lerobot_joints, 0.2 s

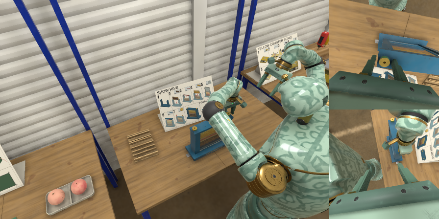R joints 105 70 -45 136 -86 108 -27, 300 -195 445, 17 50 -85, 95 -33 0, 74. L joints 117 -11 -107 77 -94 89 -148, 436 -117 242, 1 0 -100, 39 92 0, 44. Torso joints 298. Base. Camera 34 685 1139, 56 -45 -70, -70 -71 -9
{"right_j1.pos": 104.7, "right_j2.pos": 70.2, "right_j3.pos": -45.2, "right_j4.pos": 136.4, "right_j5.pos": -86.3, "right_j6.pos": 107.9, "right_j7.pos": -27.5, "right_grip.pos": 68, "left_j1.pos": 117.2, "left_j2.pos": -10.6, "left_j3.pos": -107.3, "left_j4.pos": 76.5, "left_j5.pos": -93.9, "left_j6.pos": 89.4, "left_j7.pos": -147.9, "left_grip.pos": 40, "t1.pos": 297.7, "forward.pos": 0.0, "left.pos": 0.0, "turn_left.pos": 0.0}

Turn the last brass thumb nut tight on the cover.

{"right_j1.pos": 104.8, "right_j2.pos": 70.1, "right_j3.pos": -45.1, "right_j4.pos": 136.4, "right_j5.pos": -86.2, "right_j6.pos": 107.9, "right_j7.pos": -27.4, "right_grip.pos": 68, "left_j1.pos": 119.4, "left_j2.pos": -9.7, "left_j3.pos": -106.0, "left_j4.pos": 77.5, "left_j5.pos": -92.9, "left_j6.pos": 90.9, "left_j7.pos": -149.0, "left_grip.pos": 40, "t1.pos": 297.7, "forward.pos": -0.1, "left.pos": -0.1, "turn_left.pos": 0.0}
